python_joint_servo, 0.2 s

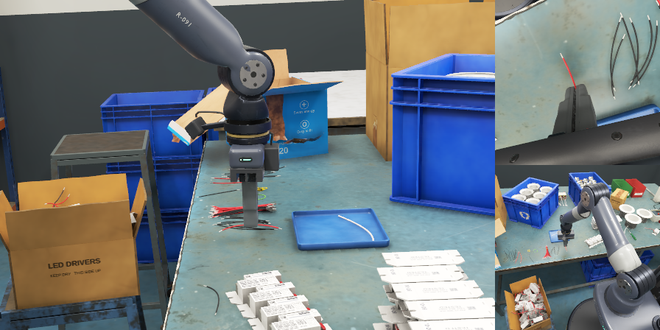R joints 73 64 71 0 45 21, 215 -507 37, 0 1 -100, 100 -8 0, 1. Torso joints 538. Camera -830 -512 403, 97 1 -26, -1 -100 -4
arm.servo_j([1.276, 1.117, 1.238, 0.007, 0.793, 0.367])
arm.gripper.move(0.001)
torso.move(0.538)

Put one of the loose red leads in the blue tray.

arm.servo_j([1.277, 1.089, 1.245, 0.007, 0.815, 0.367])
arm.gripper.move(0.004)
